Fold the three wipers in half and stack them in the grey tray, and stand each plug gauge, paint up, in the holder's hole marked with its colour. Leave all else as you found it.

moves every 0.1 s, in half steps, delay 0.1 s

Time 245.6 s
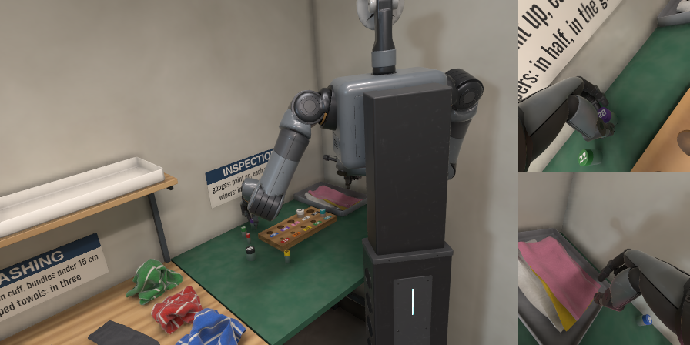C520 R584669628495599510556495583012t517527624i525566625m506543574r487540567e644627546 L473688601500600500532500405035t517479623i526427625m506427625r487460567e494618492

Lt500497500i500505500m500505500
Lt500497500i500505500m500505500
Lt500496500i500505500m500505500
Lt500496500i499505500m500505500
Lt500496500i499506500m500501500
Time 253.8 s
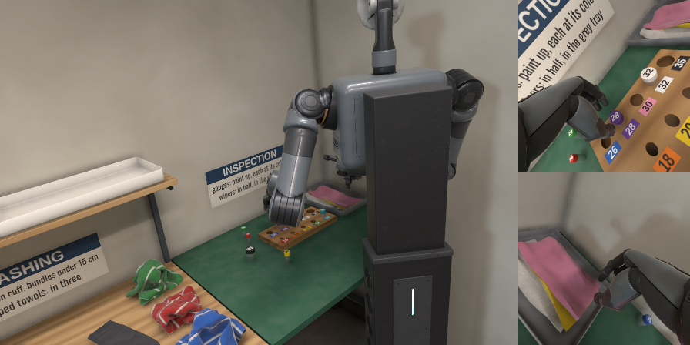C520 R584669628495599510556495583012t517527624i525566625m506543574r487540567e644627546 L496678587497600500532501405038t517481624i526426625m506426624r487460566e507616475

L426498495e454476499
L424498495500500497500
L426498495
L428498497
L435502497499500498500
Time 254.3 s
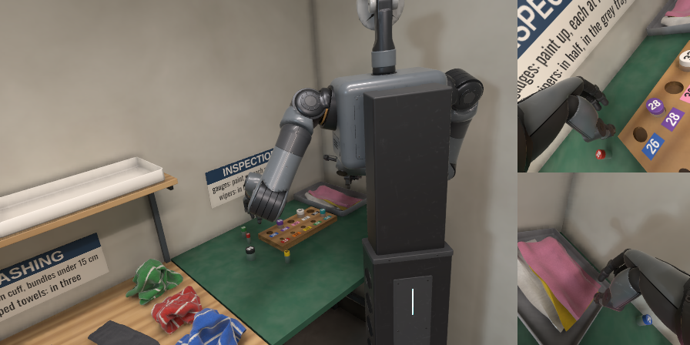C520 R584669628495599510556495583012t517527624i525566625m506543574r487540567e644627546 L476677585499600501532501405040t517481624i526425625m506425624r487460566e495609475

L445506497
L460510497
L474510499
L487508500
L494506499
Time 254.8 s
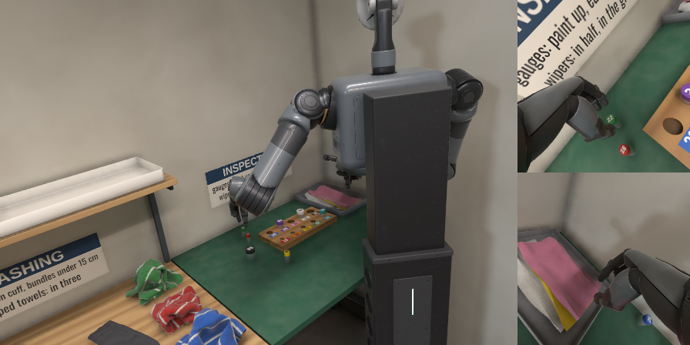C520 R584669628495599510556495583012t517527624i525566625m506543574r487540567e644627546 L463679585500600500532500405040t517481624i526425625m506425624r487460566e488605477

L500504500
hold
hold
L502500499
hold
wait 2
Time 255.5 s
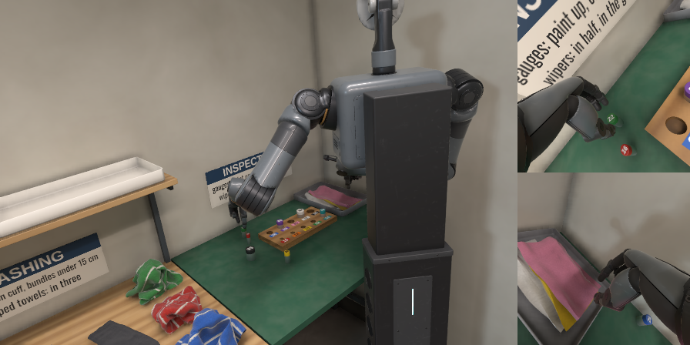C520 R584669628495599510556495583012t517527624i525566625m506543574r487540567e644627546 L463679585500600500532500405040t517481624i526425625m506425624r487460566e488605478

L500500500500502500500t500498500i500502500
L500502500500506500500t501492499i500504499m500503499r500500499
L500502500500510500500t500497500i500502500m500501500r500500501
L502502499500514500500t501492499i500504500m500504500r500500499
L502504499500520500500t500503501i500499501m500500501r500500501
L502506499502524499500t500503500i500499500
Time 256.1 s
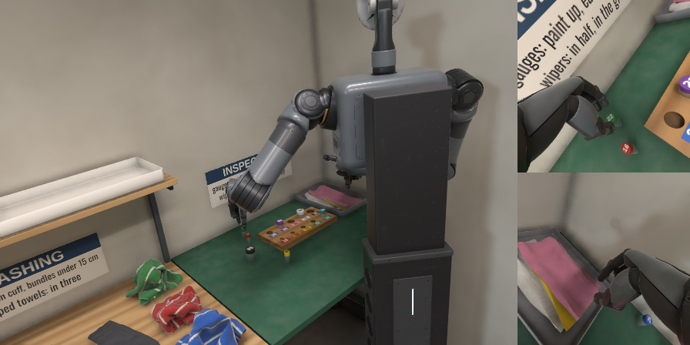C520 R584669628495599510556495583012t517527624i525566625m506543574r487540567e644627546 L463680585500600500523500403030t517475623i526429625m506428624r487460566e485603478

L500512500500526500500
L500516500500524500500
L500518500500516500500
L502522499500508500500
L503520500
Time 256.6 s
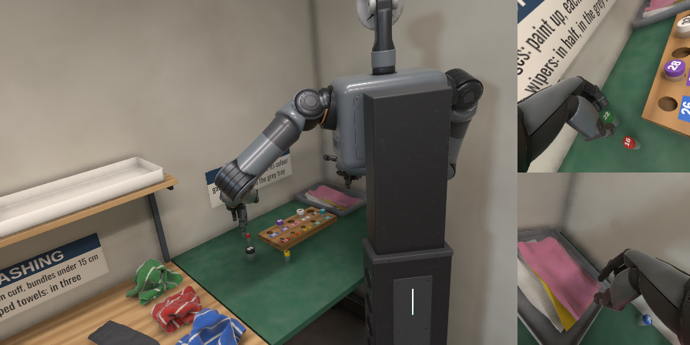C520 R584669628495599510556495583012t517527624i525566625m506543574r487540567e644627546 L463684585500600500504500400036t517479623i526427625m506427625r487460567e476594482

L500518500
L500512500
L500508500
hold
hold
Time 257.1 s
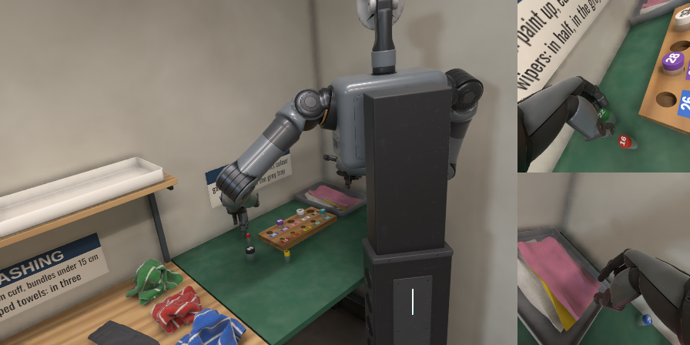C520 R584669628495599510556495583012t517527624i525566625m506543574r487540567e644627546 L463688585500600500503500400036t517479623i526427625m506427625r487460567e476596484

Lt500498500i500503500m500503500
Lt500495500i500505500m500505500
Li500505500m500505500
Li500505500m500505500
Lt500497500i500505500m500505500
Lt500497500i500505500m500505500
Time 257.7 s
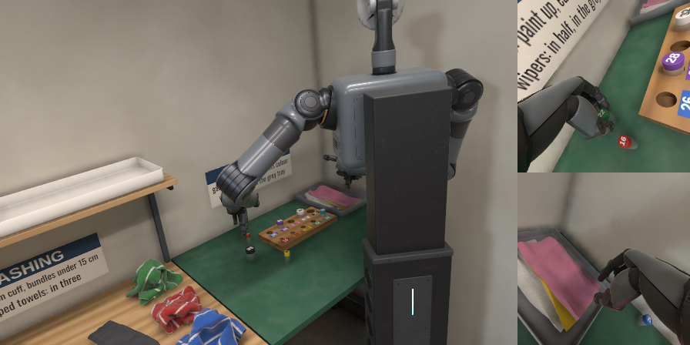C520 R584669628495599510556495583012t517527624i525566625m506543574r487540567e644627546 L463688585500600500503500400025t517475623i525433625m506433625r487460567e476596484

Lt500497500i499505500m500505500
Lt500497500i499505500m500505500
Lt500497501i499506500m500501500
Lt500501500i500504499
Lt500491497i500504498m500505497r500500499
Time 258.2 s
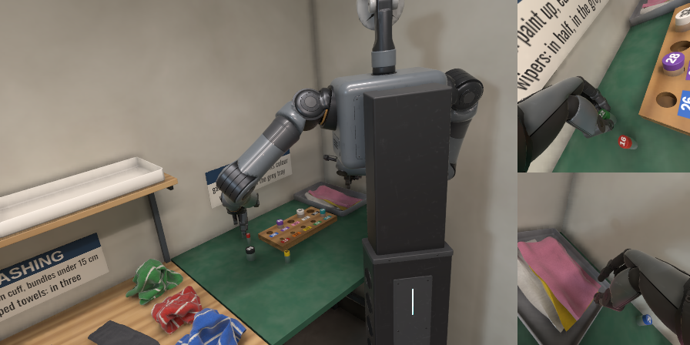C520 R584669628495599510556495583012t517527624i525566625m506543574r487540567e644627546 L463688585500600500503500400017t517472624i525440625m506438625r487460567e476596484

Lt502483494i499507497m500509496r500500497
Lt501488497i500504499m500506498
Lt501487497i500506498m500507498r500500497
Lt501485496i499508498m500508497r500500497
L500500500t502484495i499508497m500509496r500500497
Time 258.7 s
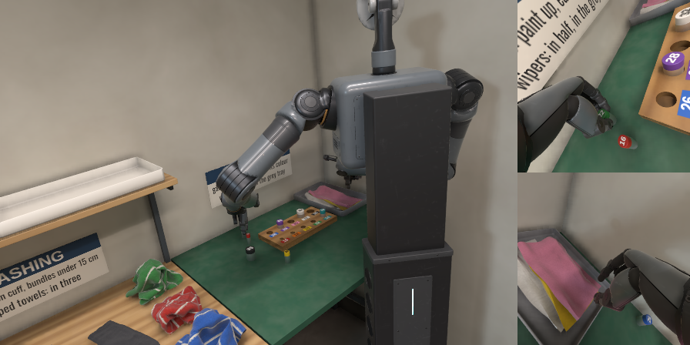C520 R584669628495599510556495583012t517527624i525566625m506543574r487540567e644627546 L463688585500600500503500400014t517470623i525440625m506439625r487460564e476596484

Lt502482495i499509497m500510496r500500497
L500498500r500500497
L500492500
L500484500r500499497
L502468499
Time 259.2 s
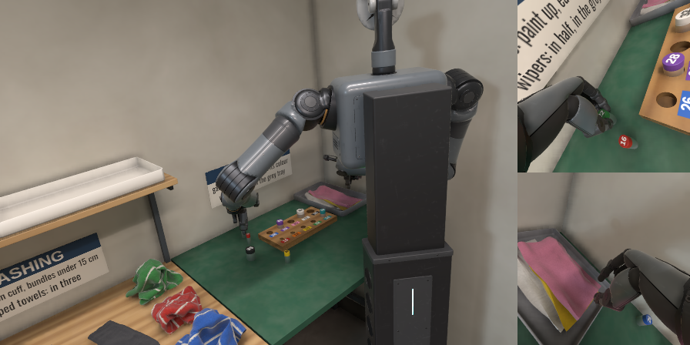C520 R584669628495599510556495583012t517527624i525566625m506543574r487540567e644627546 L463687585500600500503500400013t517470623i525441624m506440625r487460559e476596483

L504456499
L511444502t502481494i499509497m500510496r500499499
L523440500t502479492i499511496m500512495
L541452504t502476491i499512495m500513494r500499499
L556470505t502475491
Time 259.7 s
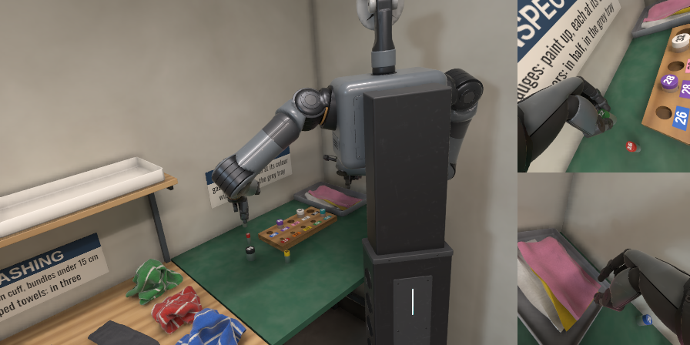C520 R584669628495599510556495583012t517527624i525566625m506543574r487540567e644627546 L466674585499600501503501400013t517470623i525441624m506440625r487458557e475590479

L566486505
L569494505i499512496
L572498506
L573498507499502498500
L573496507
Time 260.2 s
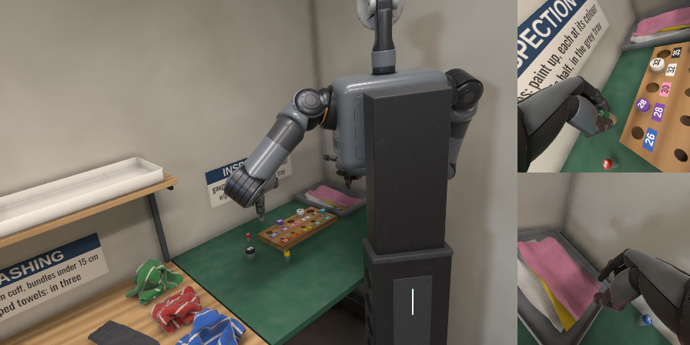C520 R584669628495599510556495583012t517527624i525566625m506543574r487540567e644627546 L485671586500600500503500400013t517469623i525441625m506440625r486457556e482597476

L572496506
L572498506
L572498506
L571498504
L572498506
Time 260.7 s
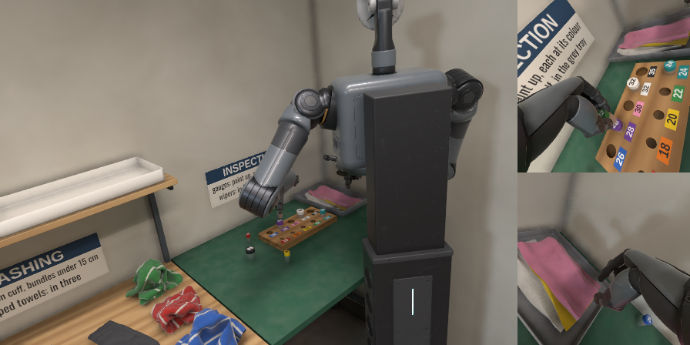C520 R584669628495599510556495583012t517527624i525566625m506543574r487540567e644627546 L504671588500600500503500400013t517469623i525441625m506440625r486457556e490606477

L572498506
L572498506
L572498506
L569500505
L566506505
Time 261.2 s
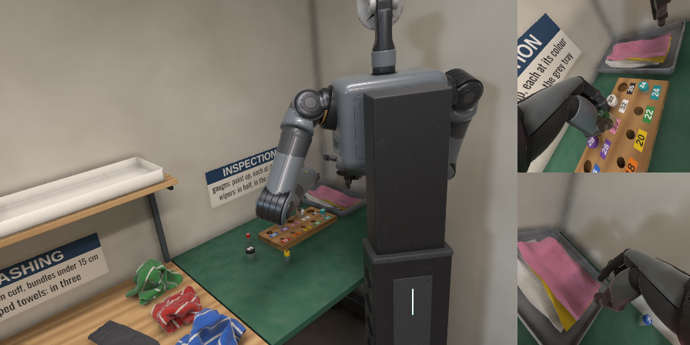C520 R584669628495599510556495583012t517527624i525566625m506543574r487540567e644627546 L523671590500600500503500400013t517469623i525441625m506440625r486457556e500615479

L558516504
L542528503
L526536501
L513532500
L506520501
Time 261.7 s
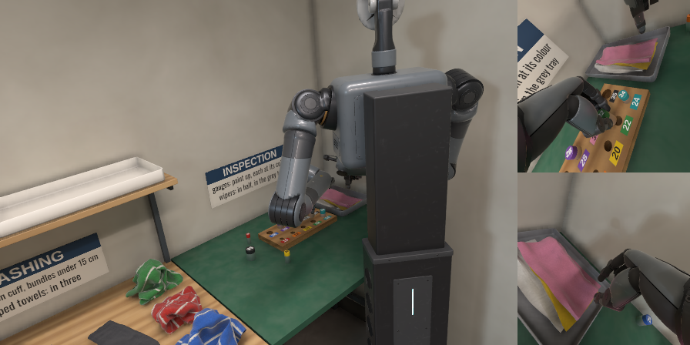C520 R584669628495599510556495583012t517527624i525566625m506543574r487540567e644627546 L535677590500600499503499400013t517469623i525441625m506440625r486457556e508620481

L503510500
L503504500t504476491m500514494
hold
L500500500
hold
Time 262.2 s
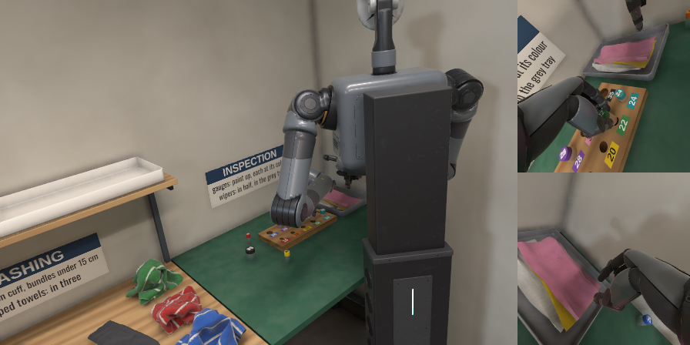C520 R584669628495599510556495583012t517527624i525566625m506543574r487540567e644627546 L536680591500600500502500400013t518469623i525441625m506440625r486457556e509621482

hold
hold
L500500500501500502500
L501504502506500505500
L501506502508500507500
L503506500
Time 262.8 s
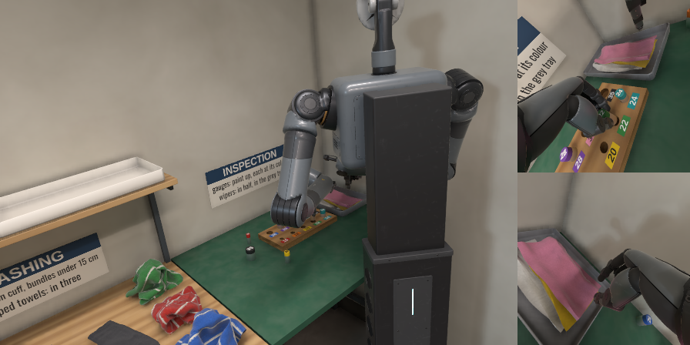C520 R584669628495599510556495583012t517527624i525566625m506543574r487540567e644627546 L536680591498600502502502400012t518469623i525441625m506440625r486457556e510621481

L502506499
L500506500
L498504501
L500504500
L500504500t501476491m500513493
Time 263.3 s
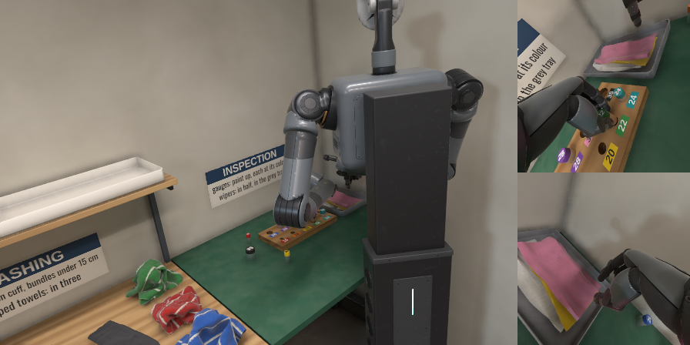C520 R584669628495599510556495583012t517527624i525566625m506543574r487540567e644627546 L536682591497600503502503400012t518469623i525441625m506440625r486457556e512621481

L502504499
L500506500
L500508500
L500508500
L500508500
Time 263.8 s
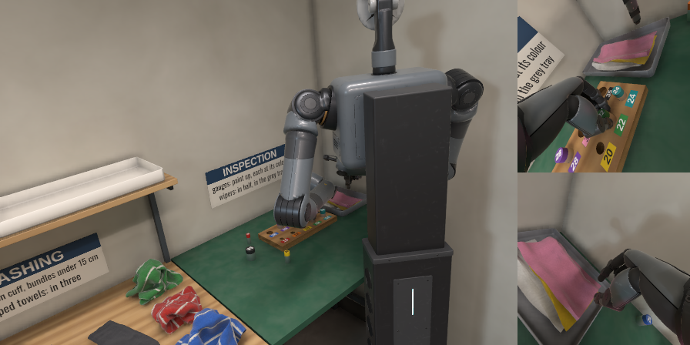C520 R584669628495599510556495583012t517527624i525566625m506543574r487540567e644627546 L536684591497600503502503400013t517469623i525441625m506440625r486457556e512621481

L500506500
L500504500
L500504500
L500504500
L500502500
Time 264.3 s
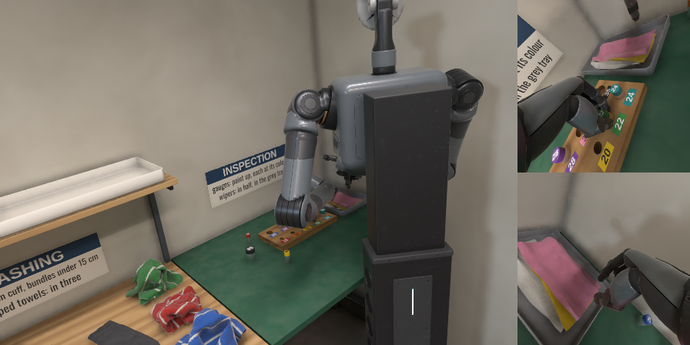C520 R584669628495599510556495583012t517527624i525566625m506543574r487540567e644627546 L536686591497600503502503400013t517469623i525441625m506440625r486457556e512621481

hold
L500500500
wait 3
L500500500t501487496i500506498m500507497
Lt500499500i500501500m500501500
Lt500501500i500499500m500499500
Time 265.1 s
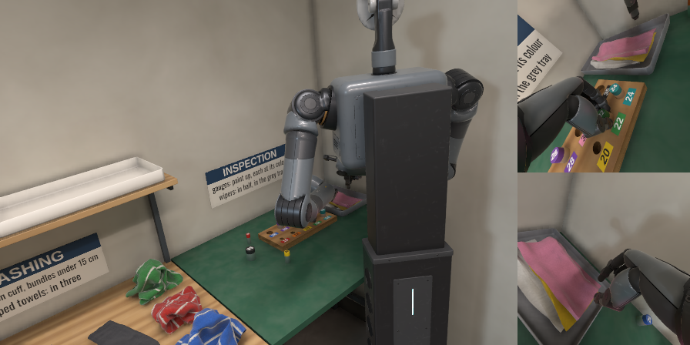C520 R584669628495599510556495583012t517527624i525566625m506543574r487540567e644627546 L536686591497600503502503400013t517470623i525441625m506440625r486457556e513621481

Lt500501500i500498500m500498500
Lt500501500i500498500m500498500
Lt500502500i500497500m500497500
Lt500508500i501490500m500491500r500501504
Lr500502506
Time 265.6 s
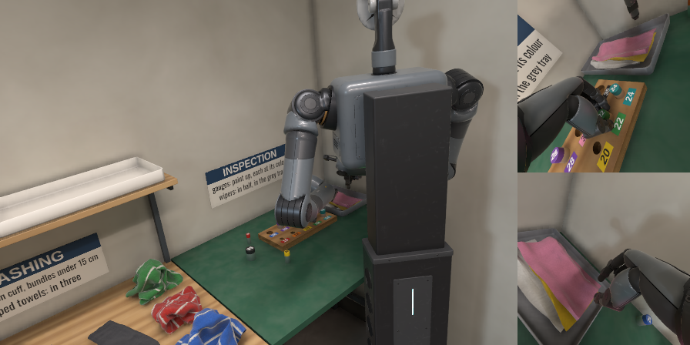C520 R584669628495599510556495583012t517527624i525566625m506543574r487540567e644627546 L536686591497600503502503400020t517473624i525437625m506436625r486457556e513622481

Lt500504500r500503507
Li500498500r500501506
Lt500499500m500500499r500500504
Lt500499500
L500494500r500500502
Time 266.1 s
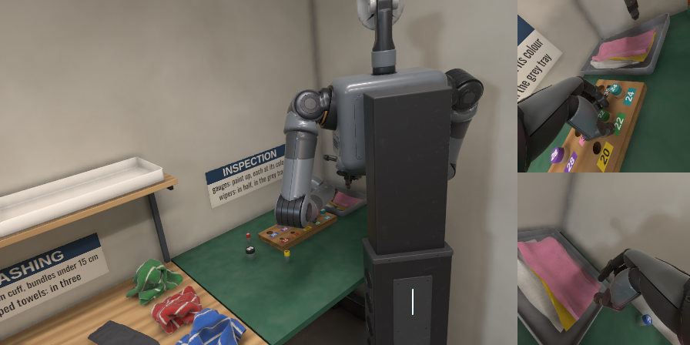C520 R584669628495599510556495583012t517527624i525566625m506543574r487540567e644627546 L536686591497600503502503400033t517478624i526429625m506429625r487460565e513621481

L500486500r500500501
L498474497e485494496
L492462493
L477462482
L455472467
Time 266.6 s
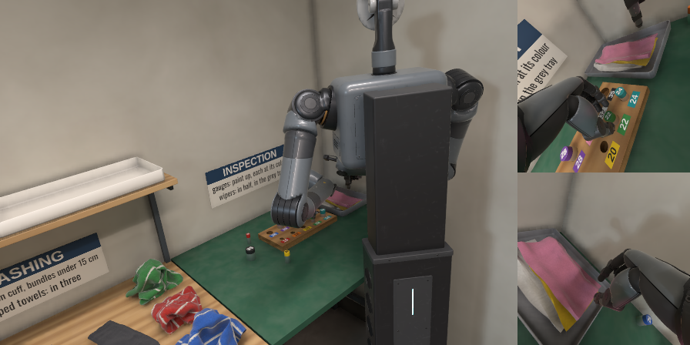C520 R584669628495599510556495583012t517527624i525566625m506543574r487540567e644627546 L535680590497600504502504400032t517478624i526429625m506429624r487460567e510620480

L441486455500498500500t500505500i501494500m500494500
L433494451500494500500t500510500i501490500m500490500
L431498449499490498500
L433500451499488498500
L434500452497488500500
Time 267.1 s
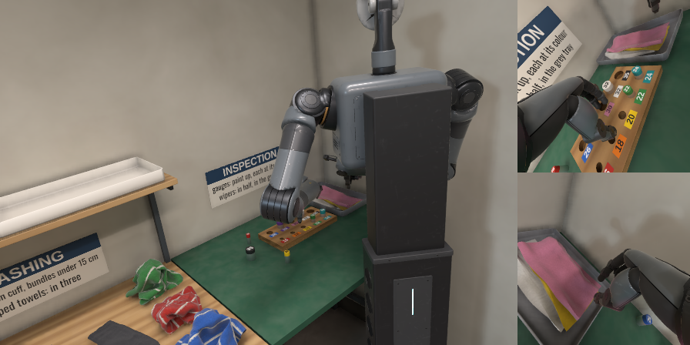C520 R584669628495599510556495583012t517527624i525566625m506543574r487540567e644627546 L518677578498600503507503400050t517486624i527420625m506420624r487460567e504609468

L433500451497488500500
L431500449499486498500
L433500451499486498500
L433500451499486498500
L433500451499486498500
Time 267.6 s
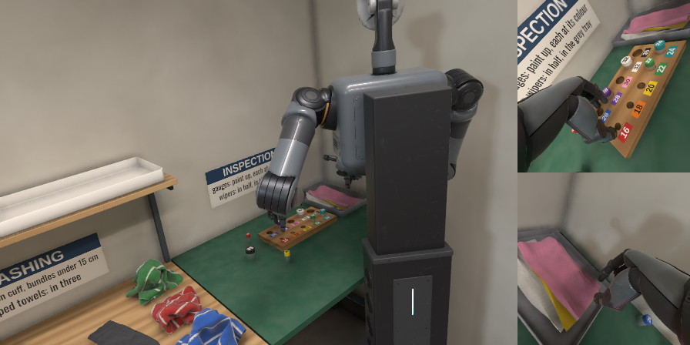C520 R584669628495599510556495583012t517527624i525566625m506543574r487540567e644627546 L500676564499600501519501402052t517488624i527419625m506419624r487460567e503597458

L433500451498486501500
L433500451498488501500
L433500451499490498500
L434500452499492498500e518478481
L439504456e550508483
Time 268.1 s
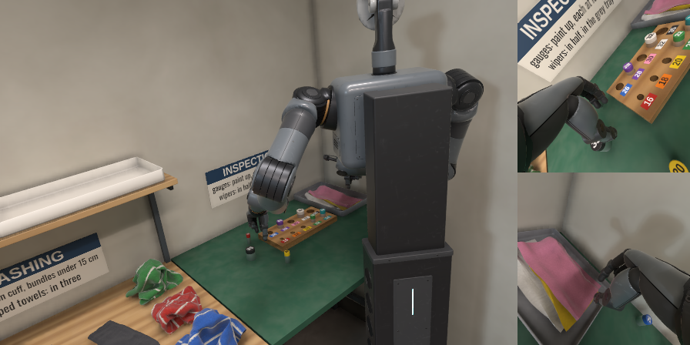C520 R584669628495599510556495583012t517527624i525566625m506543574r487540567e644627546 L481676551500600500530500405052t517488624i527419625m506419624r487460567e502585452

L451508462e549516488
L467510473e525510496
L477510482e504502499
L486510491e497500500
Le498502501
